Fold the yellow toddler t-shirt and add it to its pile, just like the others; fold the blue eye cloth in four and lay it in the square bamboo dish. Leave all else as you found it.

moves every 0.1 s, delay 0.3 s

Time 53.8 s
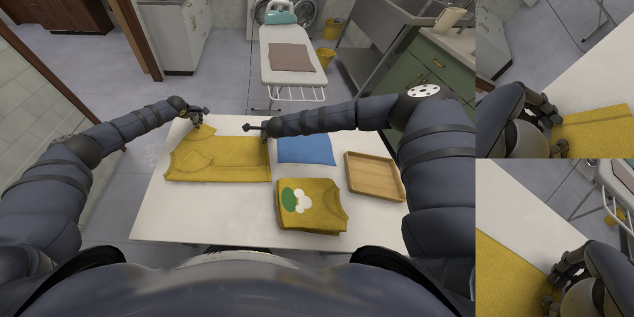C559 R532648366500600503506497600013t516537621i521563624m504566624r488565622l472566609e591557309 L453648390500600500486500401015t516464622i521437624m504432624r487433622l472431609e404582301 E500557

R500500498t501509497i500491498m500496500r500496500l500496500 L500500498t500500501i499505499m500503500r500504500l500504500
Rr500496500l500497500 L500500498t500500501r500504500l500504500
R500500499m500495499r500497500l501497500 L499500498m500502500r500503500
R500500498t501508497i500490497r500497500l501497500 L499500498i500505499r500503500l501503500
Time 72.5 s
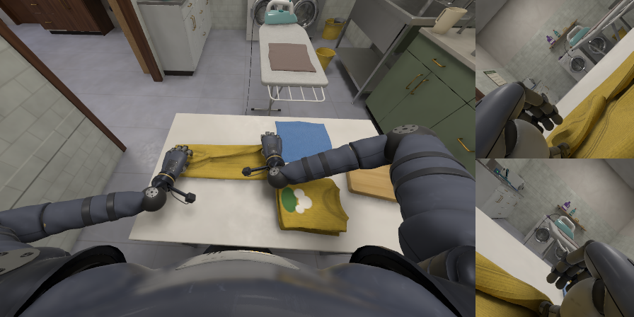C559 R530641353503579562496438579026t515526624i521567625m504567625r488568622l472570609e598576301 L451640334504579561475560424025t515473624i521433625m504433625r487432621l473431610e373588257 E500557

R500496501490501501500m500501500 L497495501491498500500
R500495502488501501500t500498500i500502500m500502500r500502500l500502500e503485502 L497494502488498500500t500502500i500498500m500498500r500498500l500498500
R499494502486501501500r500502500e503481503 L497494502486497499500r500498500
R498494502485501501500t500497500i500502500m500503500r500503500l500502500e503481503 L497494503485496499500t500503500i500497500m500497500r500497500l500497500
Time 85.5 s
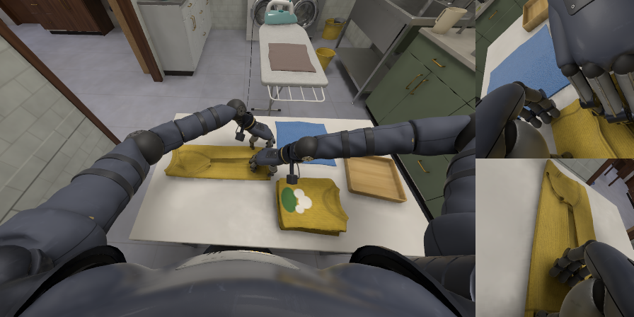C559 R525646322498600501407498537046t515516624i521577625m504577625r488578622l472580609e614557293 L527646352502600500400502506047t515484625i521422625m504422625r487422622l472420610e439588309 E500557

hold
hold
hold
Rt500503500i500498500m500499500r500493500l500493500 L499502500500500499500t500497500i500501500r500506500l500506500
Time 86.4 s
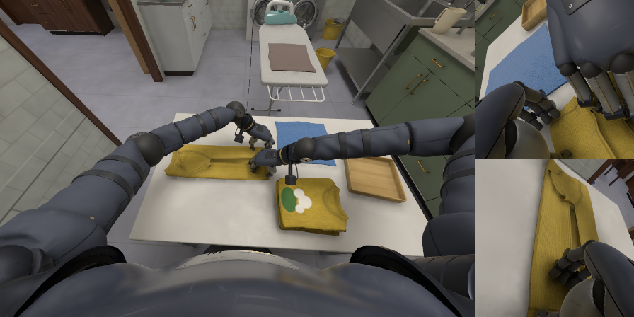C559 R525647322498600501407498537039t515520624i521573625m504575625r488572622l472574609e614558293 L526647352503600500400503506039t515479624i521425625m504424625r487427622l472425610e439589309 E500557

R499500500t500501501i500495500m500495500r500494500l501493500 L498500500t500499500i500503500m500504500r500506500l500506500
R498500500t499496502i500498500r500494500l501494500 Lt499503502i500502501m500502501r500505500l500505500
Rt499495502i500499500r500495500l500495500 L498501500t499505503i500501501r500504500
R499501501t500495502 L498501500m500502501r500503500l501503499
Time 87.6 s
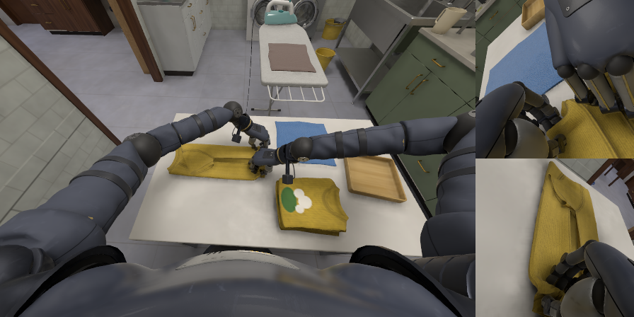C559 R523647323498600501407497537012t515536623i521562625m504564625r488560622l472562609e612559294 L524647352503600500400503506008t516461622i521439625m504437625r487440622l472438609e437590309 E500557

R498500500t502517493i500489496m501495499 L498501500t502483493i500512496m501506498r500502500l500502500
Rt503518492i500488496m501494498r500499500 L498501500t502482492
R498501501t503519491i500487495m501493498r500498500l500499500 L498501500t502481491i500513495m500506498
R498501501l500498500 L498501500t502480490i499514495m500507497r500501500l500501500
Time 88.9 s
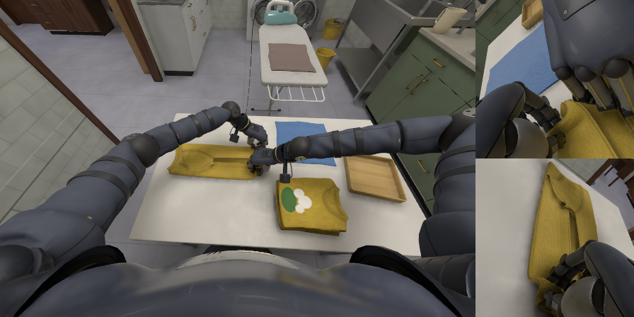C559 R521647324498600501407497537002t516543622i521560625m504560625r488556622l472557609e611559296 L522647352503600500400503506003t516458622i521440625m504441625r487445622l472443609e436590309 E500557

hold
R500500500 Lr500501500l500501500
R500494500499500499500 L499495501500500499500
R499488500499499498500 L498488500500500498500
R498485500 L498485500500500498500
R497485500500499498500 L497485500500500498500e493493502
R496486500500500498500 L497486500500500498500e492493502
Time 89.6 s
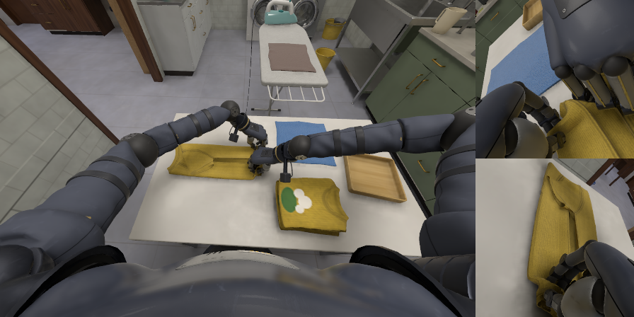C559 R521646323499600501407498536002t516543622i522560625m504560625r488556622l472557609e611559295 L522646352504600500400504506002t516458622i520440625m504441625r487447622l472444609e435589308 E500557

R495487500499500498500 L496486500500500497500
R494487500499499498500e494486505 L495487500
R494486500500499498500 L494486500500500498500i500517494m500509497
R493487500500499498500 L493487501499500497500
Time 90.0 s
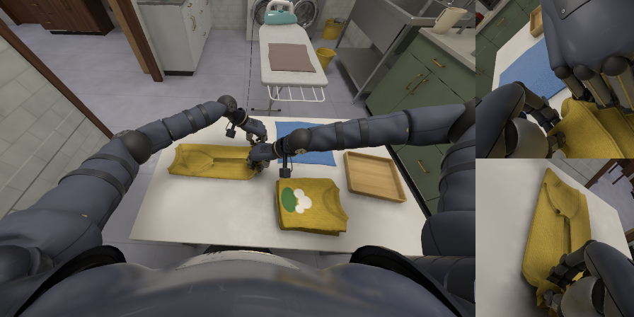C559 R520640323501600500407501536002t516543622i522560625m504560625r488556622l472557609e610554296 L521639352507600500400507506002t516458622i520440625m504441625r487447622l472445609e432587309 E500557

R492487500r500499500 L493487500499500497500t503477489
R492487500500500498500 L492488500500500498500t503476489m501509496r500501500l500501500
R491487501500500498500 L491488501500500498500
R490488501500499498500 L490488500500500498500
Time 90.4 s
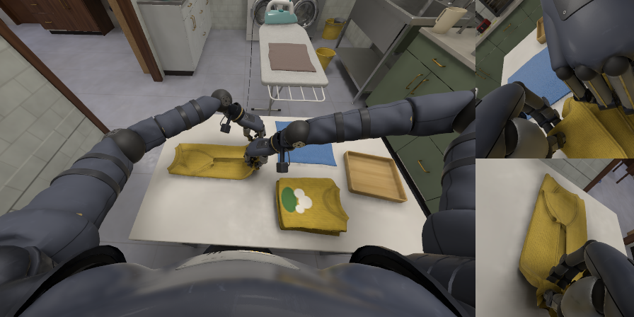C559 R518633324504600500406504534002t516543622i522560625m504560625r488556622l472557609e608548298 L518633353511599499401511506002t516458622i520441625m504442625r487447622l472445609e428586309 E500557

R490488501500499498500 L489489500500500497500i500518493
R489489500500500498500 L489489500
R488489500500500498500 L488489501499500498500
R487489500500499498500 L488489501499500497500
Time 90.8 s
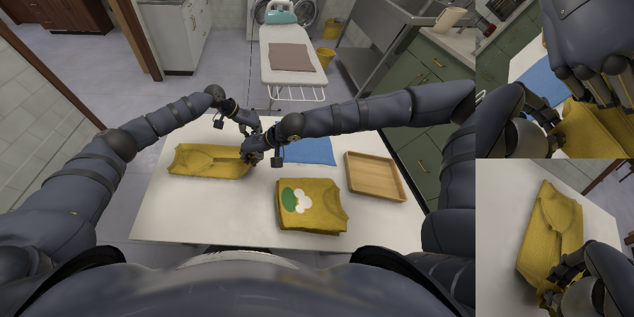C559 R514628324507600500406507534002t516543622i522560625m504560625r488555622l472557609e605545300 L514628353514599500401514506002t516458623i520440626m504442626r487448622l472446609e423585308 E500557

R487490501t502521490 L487490501500500497500
R486491501499499498500e486490507 L487491500500500498500l501501500
R486490500e484489507 L486491500500500498500
R485491500500500498500i498484495 L486491500500500498500r500501500
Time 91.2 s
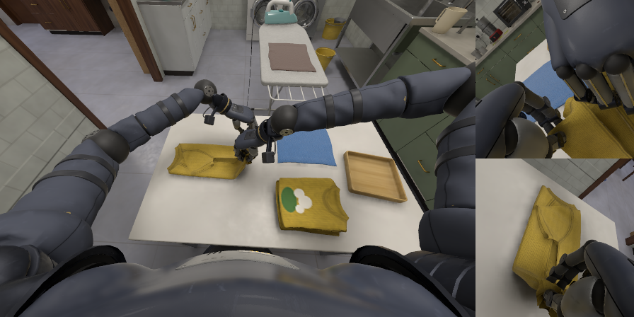C559 R509623324510600500406509533002t516543622i522560625m504560625r488555622l472557609e600542303 L509623353519598499402519506002t516458623i522441626m504442626r487448622l472446609e418584307 E500557

R485492500500500498500 L485492501500500498500
R485492501500499498500i499484494m500492497l500499500 L485492501499500497500
R485492501t503522490i500484494m500492497r500499500 L484493501499500497500
R484493501500500498500 L484494501500501498500e488496495
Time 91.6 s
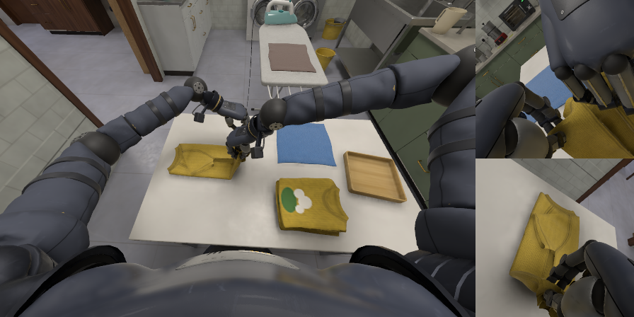C559 R503620324513599499406512532002t516543622i521560625m504560625r488555622l472557609e593538306 L504620353521598499403521506002t516458623i522441626m504442626r487448622l473446609e413584305 E500557

R483494500500500498500i499484494m501491497l501499500 L484494501500500498500
R483495500500499498500r500499499 L484494501500500498500
R483495500t503523489l500499500 L483495501500500498500m500510496
R483496501500499499500i499483493r500499500 L483496500500500497500
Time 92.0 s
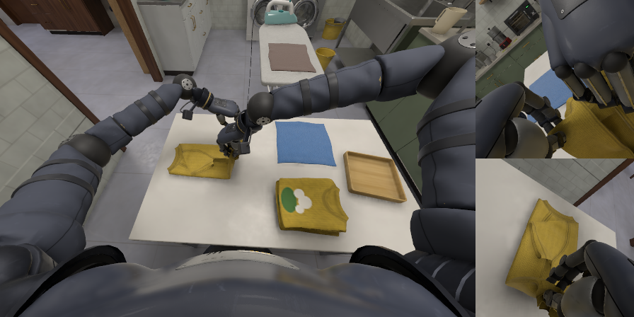C559 R496617325515599499406515532002t516543622i521560626m503559625r488554622l472556609e586536309 L497617354525597499403525506002t516458623i522441626m504441626r487449622l473447609e408584303 E500557

R483496501500499498500l500499500 L483497500499500497500t502476488
R483497501500500498500m500491496 L483497501
R482497501500500498500e480495503 L483497502500500498500
R483499500 L483498501500500497500
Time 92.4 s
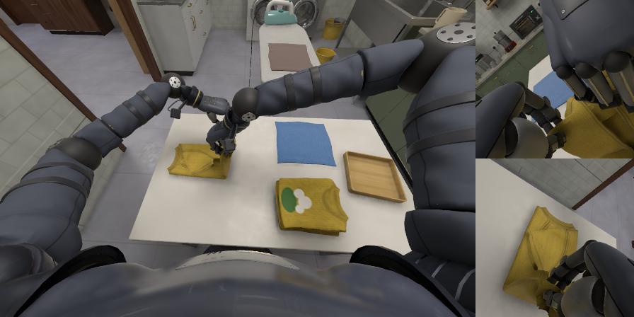C559 R489615325518598499406517530002t516543623i520560626m504559626r488553622l472555609e579535311 L490615354529596499404529506002t516458623i522441626m504442626r487449622l473447609e403583300 E500557

R484499500500499498500 L484500500
R490499500 L490500500500500499500
Rr500499500
hold
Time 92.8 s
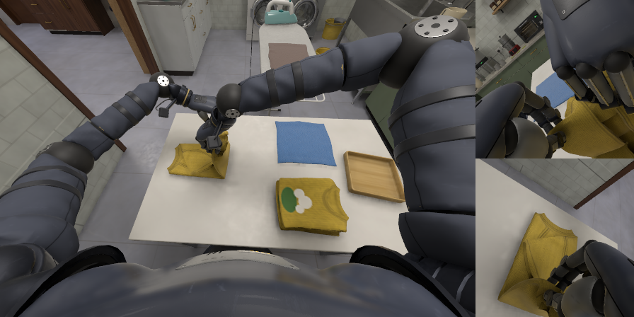C559 R481614326520598499407520530001t515543623i520560625m503559625r488553622l473554609e570534313 L482614355532595498406532505002t516458623i522441626m503442626r487449622l473447609e400584297 E500557

R501500500
hold
hold
hold
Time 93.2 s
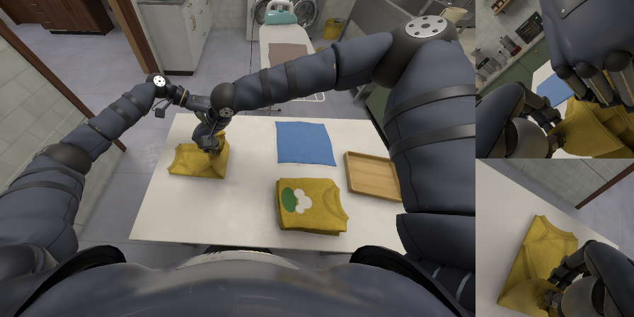C559 R480614326521598499407521529001t515543623i520560625m503559625r488552622l473554609e567534313 L481614355533594498406533506002t516458623i522441626m503442626r487449622l473447609e398584296 E500557

R493500500 L493500500500500499500
R486500500500500499500 L486500501500500498500
R482501501500500498500 L482501501500500497500
R482502501500499498500 L482502501500500497500e492499494
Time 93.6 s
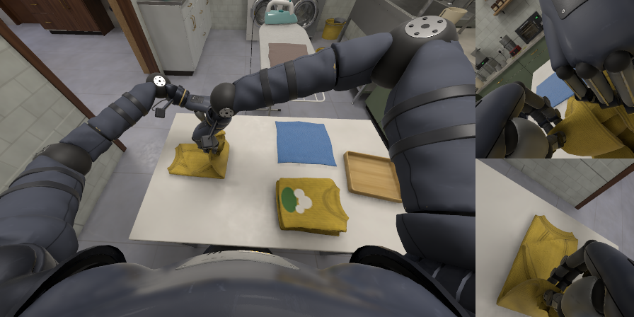C559 R479614326521598499407521529001t515543623i520560625m503558625r488552622l473554609e567534313 L481614355533594498406533506002t516458623i522441626m503442626r487449622l473447609e398584296 E500557

R483503500500499498500 L483503500500500498500
R484503500500499498500 L484502501500500498500
R484503501500500498500 L485504501499500497500
R484504501500500498500 L484504501
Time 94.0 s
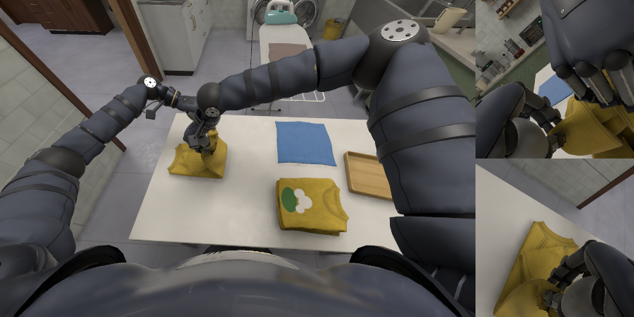C559 R472614326524597499407523528001t515543623i520560625m503558625r488552622l473554609e560535314 L474614355537593498407537506002t516458623i522441626m503442626r487449622l473447609e396584294 E500557

R484505500 L484505500500500498500
R485505500500499499500e486514501 L485505500500500497500
R486505500500499499500e488521502 L487506501
R487507501500499498500e489523501 L487507501500500498500
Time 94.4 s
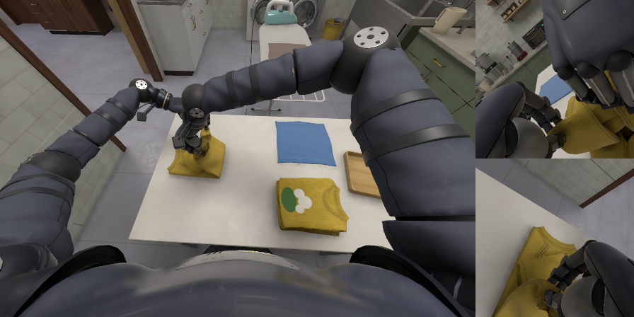C559 R465616326527596499408526528001t515543623i520560625m503558625r488552622l473554609e552537315 L467616356540592498408540505002t516458623i522441626m503441626r487449622l473447609e393585291 E500557

R487507501500500498500e487522500 L487508501500500498500
R487508501500500498500e487523500 L486508501500500498500
R487508500500499498500e487522499 L487507501500500497500
R488509500e486521497 L489509500500500497500e500506498
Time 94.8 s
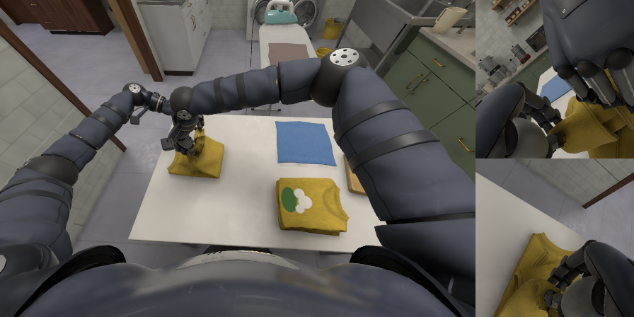C559 R459618327529596499408528527001t515543623i520560625m503558625r488552622l473554609e546544315 L461618356543590498410543505002t516458623i522440626m503441626r487449622l473447609e391586289 E500557

R489510500500499498500e487519497 L490511500499500498500e499505498
R490508501e485514497 L490508501500500498500
R490511499500500498500e488514495 L490511500500500498500
R491510500500500498500e488514495 L491510500500500498500
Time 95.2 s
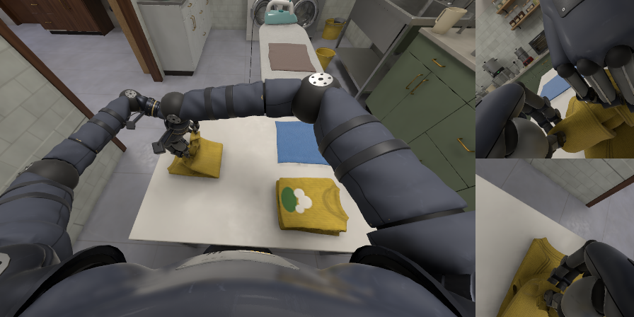C559 R454622327531595499408531526001t516543623i520560625m503558625r488552622l473554609e540555315 L455622357547588498412547505002t516458623i522440626m503441626r487449622l473447609e391588288 E500557

R491511500e488513495 L492510500500500498500
R493512500500499498500e488514495 L493513500500500498500
R493511501500499498500e488511495 L493511501500500497500
R494512500e489513495 L494512500
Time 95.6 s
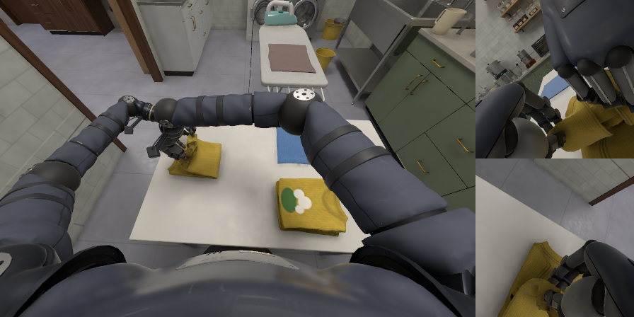C559 R450627327534594498409534525001t516543623i519559625m503558625r488552622l473554609e534561313 L451627357549587497413549505002t516458622i522440626m503441626r487449622l473447609e392589287 E500557

R495512500500500498500e491513494 L495512500500500498500
R496512500500499498500e490512494 L496513500500500498500
R496513500500499498500t503524488e490512494 L497514500500500497500
R497512500e492512495 L497513500500500497500
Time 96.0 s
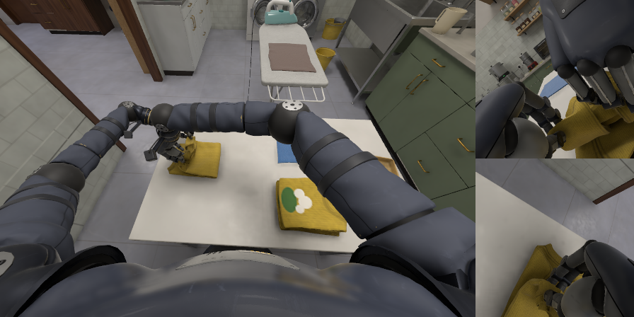C559 R447632328537593498410536524001t516543623i519559625m503558625r488552622l473554609e530567310 L449632357552585497415552505002t516457622i522440626m503441626r487449622l473447609e393592287 E500557

R498513499500500499500e493512495 L498513500
R499512500500499498500e494511494 L499511500500500498500
R500508500 L500507500
L500503500
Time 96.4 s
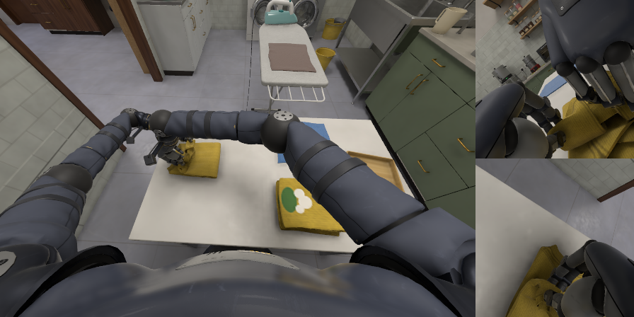C559 R446638328539592498411538523001t516543623i519559625m503558625r488552622l473554609e526572308 L447638357556583497417556505002t516457622i522440626m503441626r487449622l473447609e396594288 E500557

hold
hold
hold
hold
R501499500499500500500t503522489i501483494 L501499500t502478489i498518493
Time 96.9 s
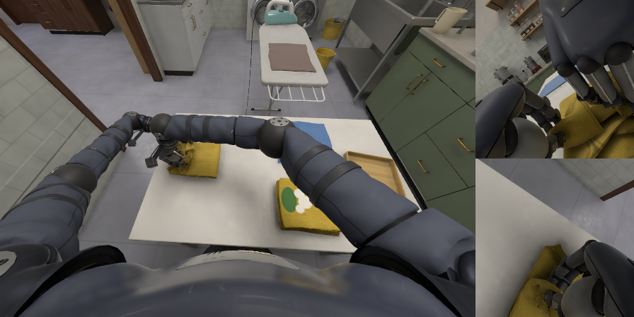C559 R445640328541591499411540523001t516543623i519559625m503558625r488552622l473554609e524575306 L447640357557582497418557505002t516457622i522440626m503441626r487449622l473447609e397595288 E500557

R502499499t501513495i501489497m501495498r500503500l500503500 L502499500t501487495i498512496m501506497r500497500l499497500
R503499499t500499500i500496499m501499499r500506500l500506500 L502498500t499501500i499505498m501502498r500494500l500494500
R503499499t499491502i499502500m501503500r500507499l499508500 L503498500t499509502i500499499m500498499r500493500l499492500
R503499500t499490501r500507500l500507500 Lt499511501m500497499r500492500l500493500
R502499500t499491501i500503500m500503500 L502499499t499510501i500497500m500496500l500495500
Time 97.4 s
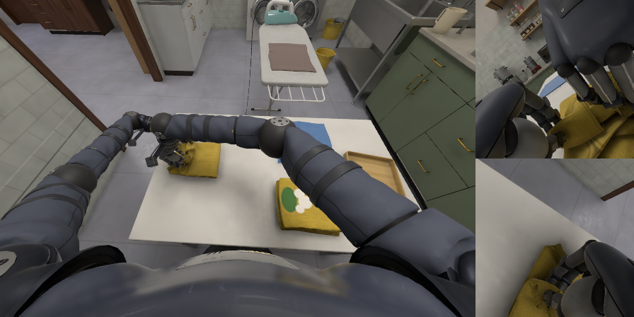C559 R446640328541591498411540522002t516542623i522559626m503558625r488553622l473555609e525575307 L447640357557582497418557505002t516457622i521440626m504441626r487448622l473446609e397595288 E500557

R502498499i500504500m500503500r500505500l500504500 L503498499i500496500m500496500r500495500l500495500
R503498499t500497500m500503500l500503500 L503498500t500504500i500496500m500496500r500495500l500495500
R503499499t500497500i500504500m500504500r500504500l500504500 L502498500i500496500m500497500l500496500
R503499499r500503500 L503498500t500503500i500496500m500496500r500496500l500496500
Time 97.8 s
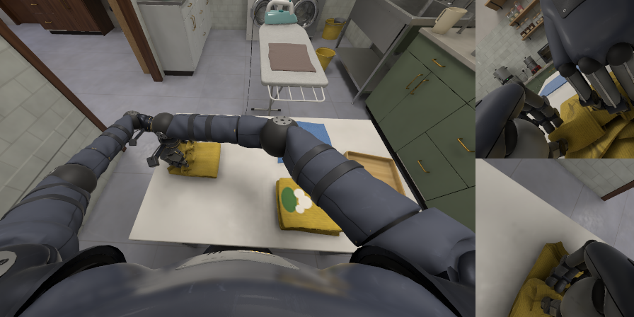C559 R447640327541591498411540522014t515532624i521561626m504561625r488561622l472564609e526575307 L448639357557582497418557505015t515468624i521439625m504438625r487439622l472437609e397595288 E500557

R502499499t500496500i500504500m500504500r500504500l500504500 L503498500t500503500i500497500r500497500l500497500
R502499499 L502498499i500497500m500497500r500497500l500497500
R502498500500501502500m500503500r500503500 L501498499500500502500
R502497501500501504500t500498500i500502500m500502500r500502500l500502500 L501497499500500505500t500502500i500498500m500498500r500498500l500498500
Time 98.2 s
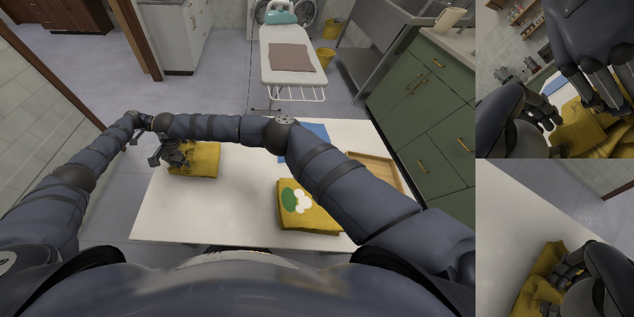C559 R448639327541591498411540522022t515528625i521565626m504566625r488566621l472568609e527575308 L449639357557582497418557505024t515473624i521434625m504434625r487433622l472431609e397595288 E500557

R502496501500500506500 L502496499500500508500
R502495500501500507500t500497500i500503500m500502500r500502500l500503500 L501495498501500509500t500503500i500498500m500498500r500498500l500498500
R502495501501500508500 L501495498501500511500r500498500
R502494501500500509500t500497500i500503500m500503500r500503500l500503500 L501494498501500512500t501503500i500497500m500497500r500497500l500497500
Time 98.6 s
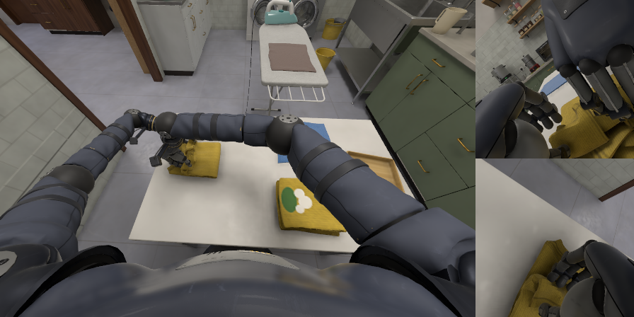C559 R449638327538592498410538523029t515525625i521569626m504569625r488570621l472571609e530575309 L450638357554584497416554505029t515475624i521431625m504431625r487430622l472428609e396594288 E500557

R502494501500500510500 L502494498501500513500
R503494501500500510500t500497500i500503500m500503500r500503500l500503500 L503495498500500513500t500503500i500497500m500497500r500497500l500497500
R503495501500500510500i500502500 L503494499500500514500
R503496501501499511500t501497500i500502500m500503500r500503500l500502500 L503494499501500515500t500503500i500497500m500498500r500498500l500497500
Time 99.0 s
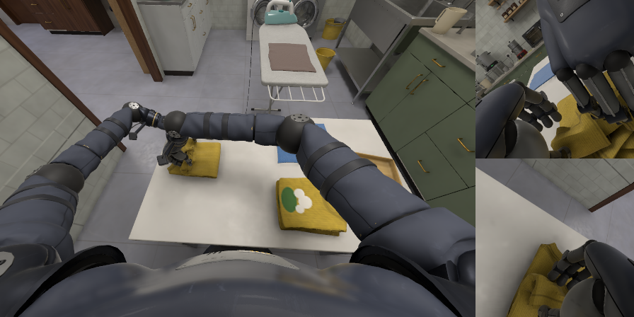C559 R449636327527596499406526523035t515522624i521572626m504571625r488572621l472574609e537576311 L450636356540592498409540506034t515478624i521429625m504428625r487428622l472426609e392591287 E500557

R503497501501498511500m500502500 L504495498501500515500i500498500m500498500
R504497500501498511500t500497500i500502500m500502500r500502500l500502500 L505495498501500515500t500503500i500498500m500498500r500498500l500498500e499485507
R505497500500497510500t500498500 L505496499501500514500
R505497500500497510500t500498500i500502500m500502500r500502500l500503500 L505496499501500514500t500502500i500498500m500498500r500498500l500498500
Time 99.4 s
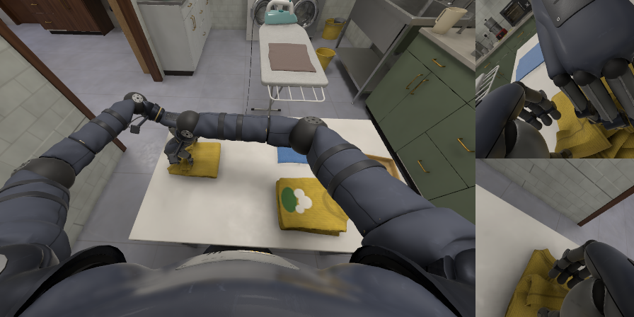C559 R449634328512599500403511523041t515519624i521575626m504575625r487575621l472577609e546580311 L450634355520598499402520506040t515481624i521425625m504425625r487425622l472423609e390586288 E500557

R504498499500497510500 L507497498500500513500r500498500
R505499499501498509500t500498500i500502500m500502500r500502500 L507497499500500512500t500502500i500498500m500498500r500498500l501498500
R505499500501498508500 L507498499501500511500
R504499500500498507500t500498500i500502500m500501500r500501500l500501500 L506498498501500510500m500499500r500499500l500499500
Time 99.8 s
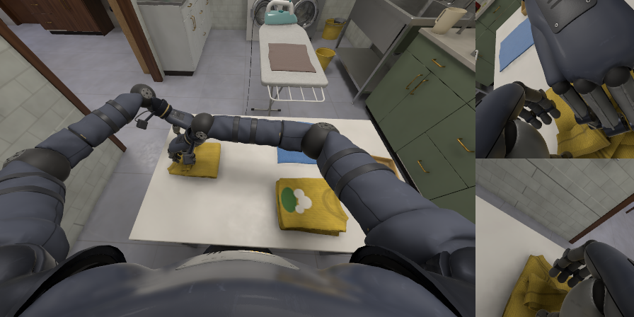C559 R450633328496600501402496519045t515517624i521577626m504577625r487577621l472579609e555584310 L451633355498600501400498506045t515484624i521423625m504423625r487423622l472421609e390581291 E500557

R503499500500498506500t500499500r500501500 L504498498500500508500
R503500499500499505500 L503499499500500506500
L502499500501500504500
hold
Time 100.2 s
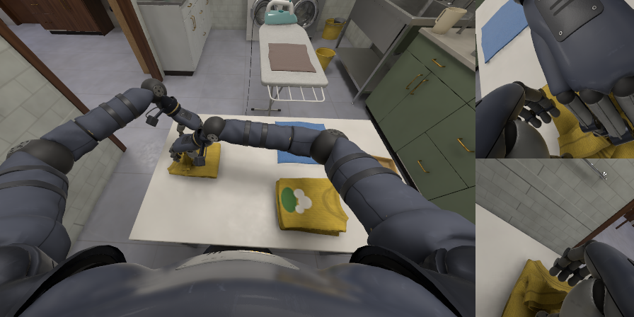C559 R452632328484599502403484516049t515515624i521579626m504579625r487579621l472581609e561588308 L453632354482598502402482506049t515485624i521421625m504421625r487421622l473419609e393578295 E500557

hold
R500502500 L500502500
R500504501 L501504499
R501505501e500499501 L501505499
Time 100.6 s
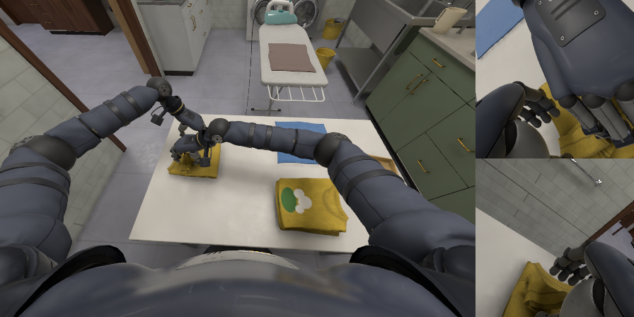C559 R452632328479598502403479515050t515514624i521579626m504579625r487580621l472581609e563589308 L454631354475597502403475505049t515485624i521421625m504421625r487421622l472419609e394577296 E500557

R501505501 L501506499
R501505501 L501506499
R501506501 L501506499
R501506501 L501507499
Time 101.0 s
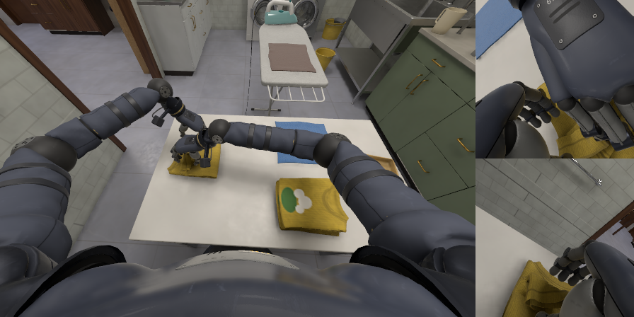C559 R452634328479598501403479515050t515514624i521579626m504579625r487580621l472581609e563589308 L454633354476597502403475505049t515485624i521421625m504421625r487421622l472419609e394578296 E500557

R501507501 L500507499
R500507500 L500507499
R500506500 L500507499
R499505500 L499506499
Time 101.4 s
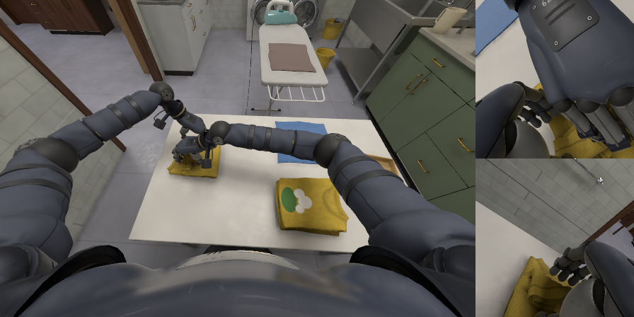C559 R453636329479598501403479515050t515514624i521579626m504579625r487580621l472581609e564590307 L455635354476597502403475505049t515485624i521421625m504421625r487421622l472419609e395579296 E500557

R498506500 L498505499
R496506500 L496505500
R493505500 L493505500
R491503500 L491503500
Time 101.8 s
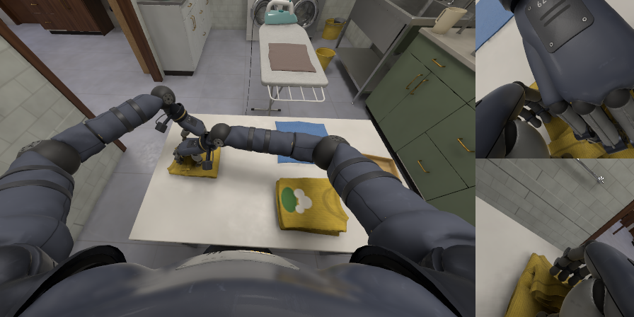C559 R453639329479598501403479515050t515514624i521579626m504579625r487580621l472581609e563591307 L454638353476597502403476505049t515485624i521421625m504421625r487421622l472419609e395580295 E500557

R491502500 L491502500e496497498
R491500500 L491501501e497497499
R490499500 L490499501e496497498
R490499501 L489499500
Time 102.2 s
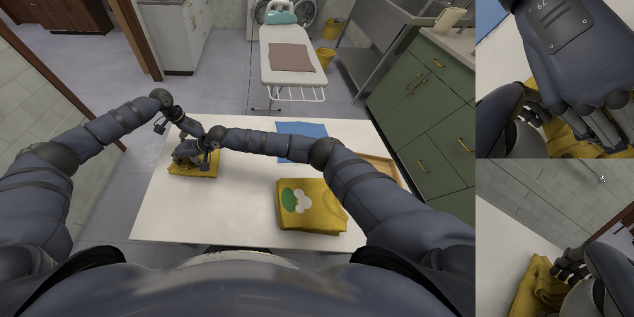C559 R450641329479598501403479515050t515514624i521579626m504579625r487580621l472581609e560592306 L452640353476597502403475505049t515485624i521421625m504421625r487421622l472419609e394581294 E500557

R489499501 L489499500
R490499501 L490499500
R490499500 L490499501
R491499500 L490499501
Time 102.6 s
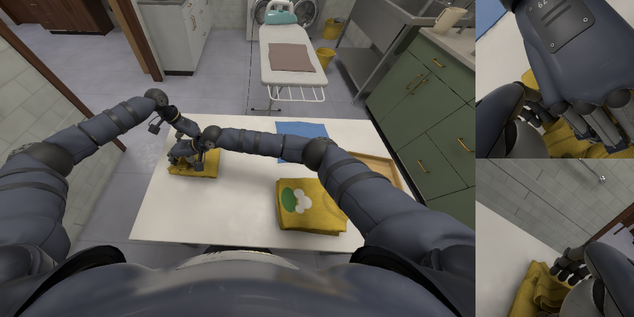C559 R446641329479598501403479515050t515514624i521579626m504579625r487580621l472581609e556592306 L447641354476597502403476505049t515485624i521421625m504421625r487421622l472419609e392579293 E500557

R491499500 L491499500
R491498501 L492499500
R492498501 L492498500
R492498500 L493498500
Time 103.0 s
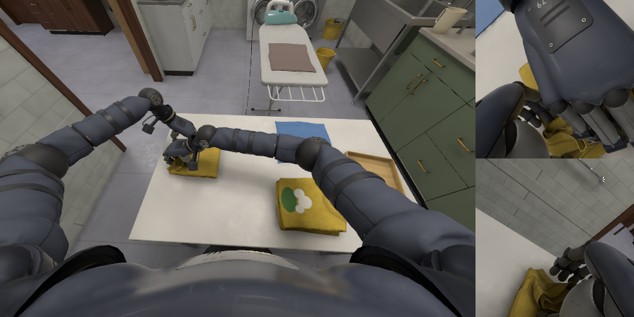C559 R441641329479598501403479515050t515514624i521579626m504579625r487580621l472581609e551592306 L443640354476597502403476505049t515485624i521421625m504421625r487421622l472419609e390579292 E500557

R493498500 L493498500
R494498500 L494498500
R495498500 L494498500
R496498500 L495498501
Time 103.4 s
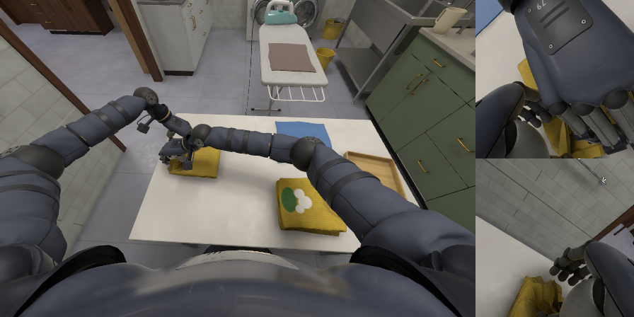C559 R438640330479598501403479515050t515514624i521579626m504579625r487580621l472581609e548592306 L440640354476597502403476505049t515485624i521421625m504421625r487421622l472419609e389579291 E500557

R497498500 L496498501
R498499500
hold
hold
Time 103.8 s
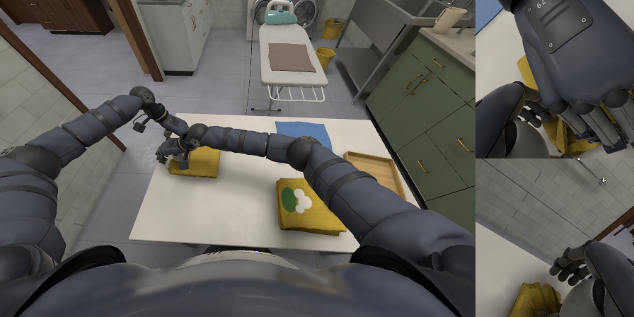C559 R436639330479598501403479515050t515514624i521579626m504579625r487580621l472581609e545591306 L437639354476597502403476505049t515485624i521421625m504421625r487421622l472419609e388578290 E500557

hold
hold
hold
hold
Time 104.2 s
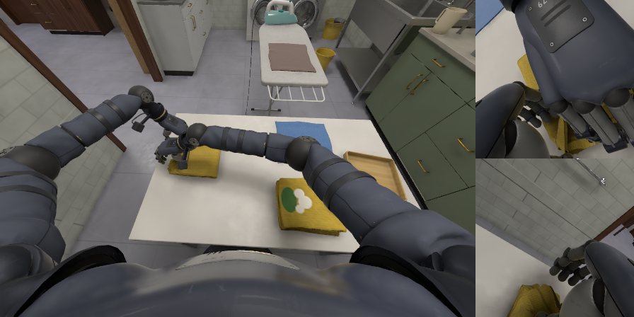C559 R435639330479598501403479515050t515514624i521579626m504579625r487580621l472581609e545591306 L436639354476597502403475505049t515485624i521421625m504421625r487421622l472419609e388578290 E500557

hold
hold
hold
hold
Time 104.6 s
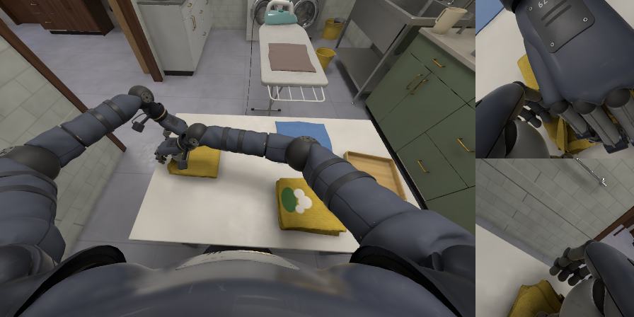C559 R435639330479598501403479515050t515514624i521579626m504579625r487580621l472581609e545591306 L437639354476597502403475505049t515485624i521421625m504421625r487421622l472419609e388578290 E500557

hold
hold
hold
R498500500 L498500500
